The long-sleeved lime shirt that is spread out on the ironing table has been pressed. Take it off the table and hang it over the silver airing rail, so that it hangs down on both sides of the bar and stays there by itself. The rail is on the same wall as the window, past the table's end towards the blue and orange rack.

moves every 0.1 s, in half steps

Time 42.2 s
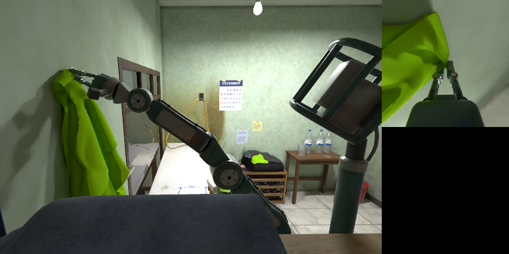C512 R417492397408461494540411480004

hold
hold
hold
hold
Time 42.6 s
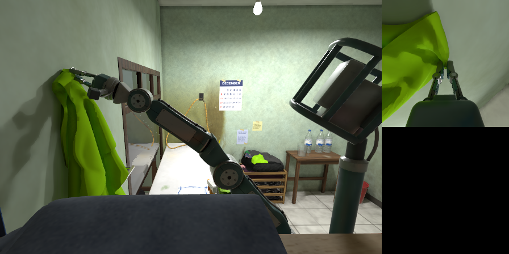C512 R417492397408461494540411480004

hold
hold
hold
hold
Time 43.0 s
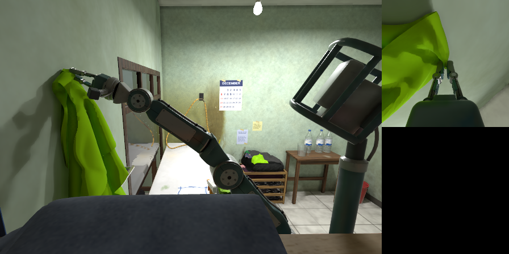C512 R417492397408461494540411480004

hold
hold
hold
hold
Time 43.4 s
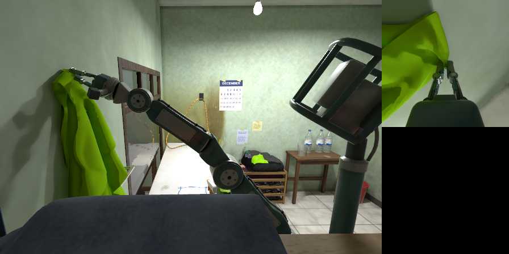C512 R417492397408461494540411480004

hold
hold
hold
hold
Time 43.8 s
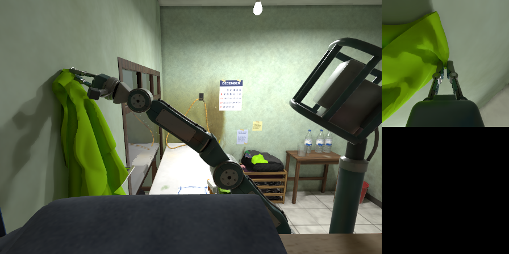C512 R417492397408461494540411480004

hold
hold
hold
hold
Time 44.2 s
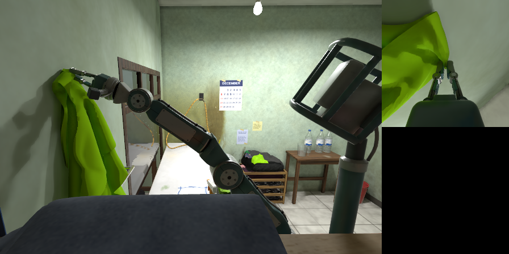C512 R417492397408461494540411480004

hold
hold
hold
hold
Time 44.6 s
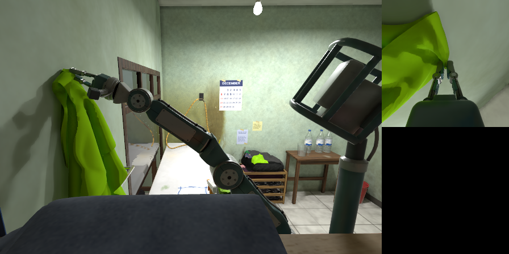C512 R417492397408461494540411480004

hold
hold
hold
hold
hold
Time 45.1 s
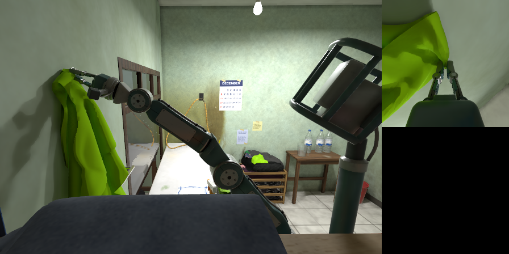C512 R417492397408461494540411480004

hold
hold
hold
hold
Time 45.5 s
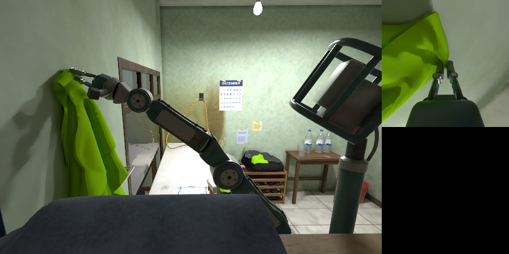C512 R417492397408461494540411480004

hold
hold
hold
hold
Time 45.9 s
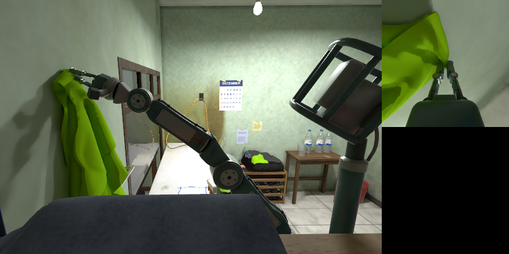C512 R417492397408461494540411480004

hold
hold
hold
hold
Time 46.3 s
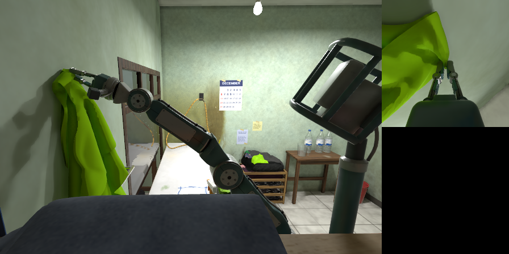C512 R417492397408461494540411480004

hold
hold
hold
R499520503500500491500
R499546503500500482500
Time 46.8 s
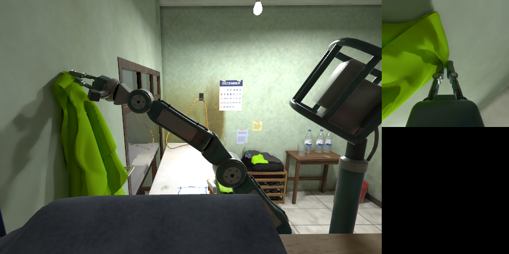C512 R417495397407464494536409479004

R502570504502500472500
R504586503503500465500
R505594502501500462500
R505596502501500462500
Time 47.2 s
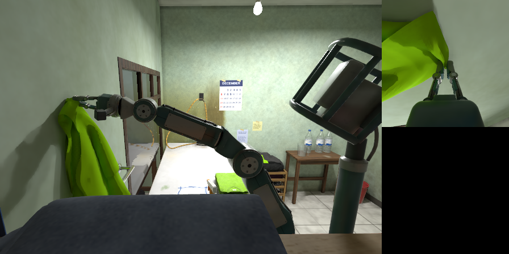C512 R417514397401488494513403478004

R505596502499500462500
R505596502497502462500
R504598503497502462500
R504598503495502462500
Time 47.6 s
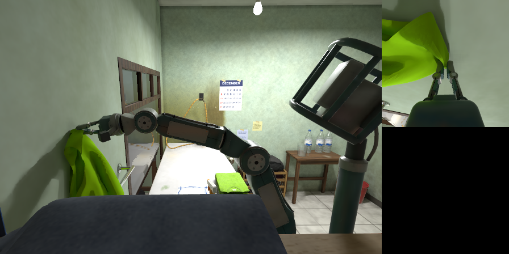C512 R417536397401516495486403480004

R504594503491502462500
R504586503488504466500
R502566504482508471500
R504542503474514479500
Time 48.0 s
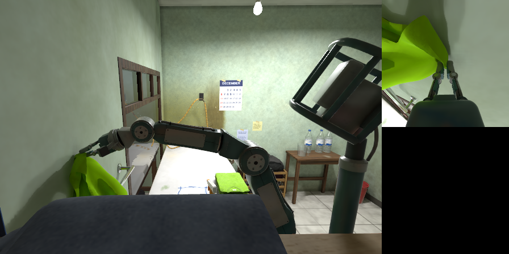C512 R417553397407537495463407493004

R504530503472516483500
R503526501471516485500
R501528502471518485500
R501528502471518485500
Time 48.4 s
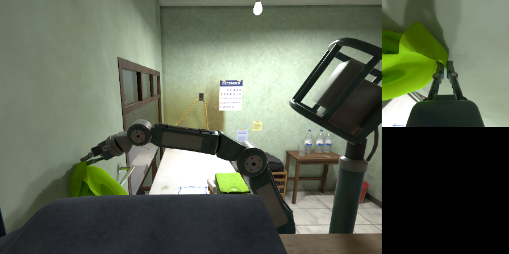C512 R417560397412547498454413518004

R502526504471516485500
R504524503471516485500
R504526503470516484500
R503528501470518484500
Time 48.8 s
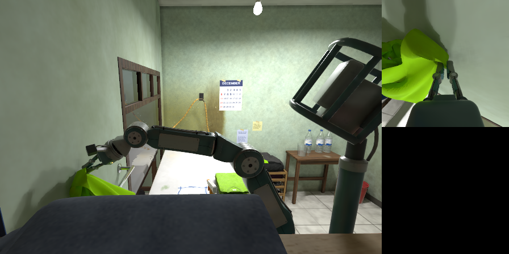C512 R417566397417556497448426542004

R502526504471518485500
R503524501472520487500
R504522503473522486500
R503522501477524485500
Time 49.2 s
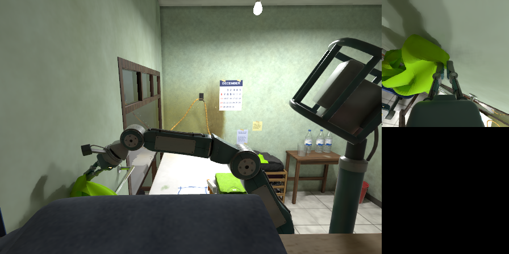C512 R417572397423564497450442564004

R501520502479526484500
R501520502479526484500
R504520503477526485500
R504520503478526486500
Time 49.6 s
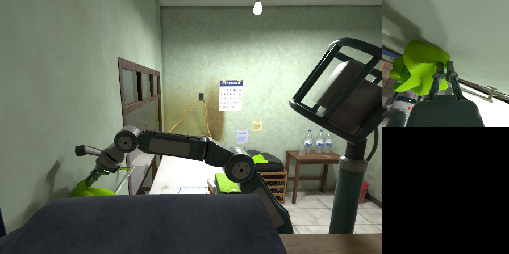C512 R417577397431572500458460582004

R504522503477526485500
R502520504477524485500
R502520504477526485500
R503522501479526484500
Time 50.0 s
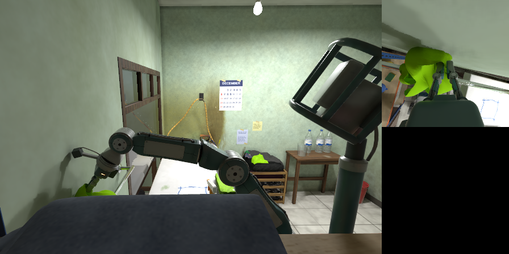C512 R417582398440580500472479594004

R503522501479526484500
R503524501480526483500
R501526502484528481500
R501526502486526480500
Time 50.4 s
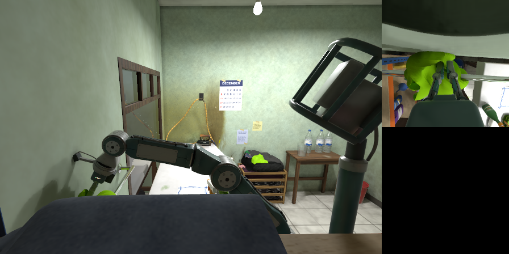C512 R417588397451587500489494599004

R501522502489522483500
R502516504492518488500
R503508501495510494500
hold
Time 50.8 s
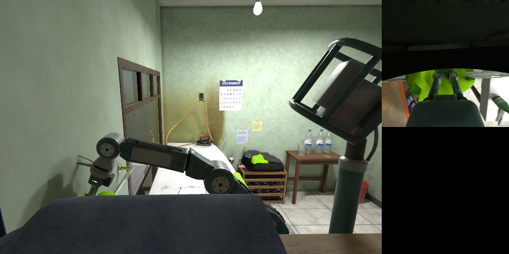C512 R417592397457590500500500600004

hold
hold
hold
hold
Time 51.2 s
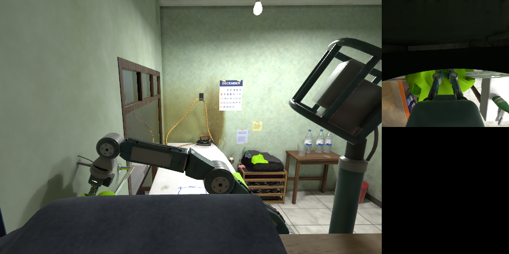C512 R417592397457590500500500600004

hold
hold
hold
hold
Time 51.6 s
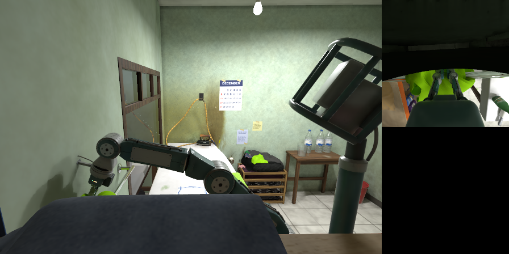C512 R417592397457590500500500600004

hold
hold
hold
hold
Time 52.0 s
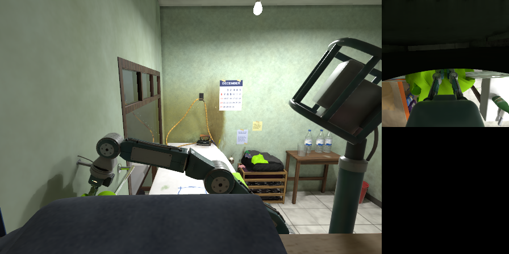C512 R417592397457590500500500600004

R504496503500500500500
hold
hold
R501498502
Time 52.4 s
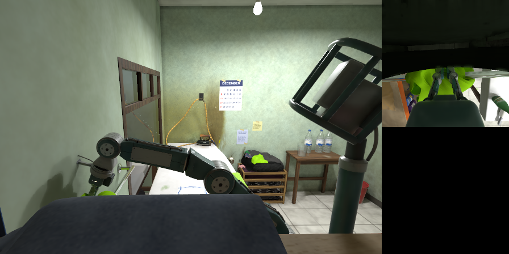C512 R417591398457590500499500600004

hold
hold
hold
hold
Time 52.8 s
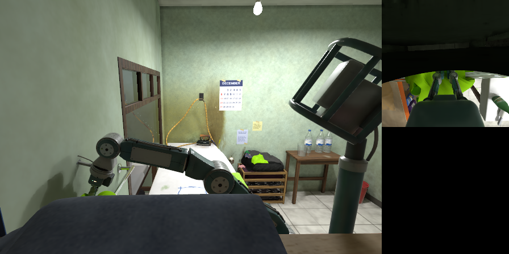C512 R417592398457590500499500600004

hold
hold
hold
hold
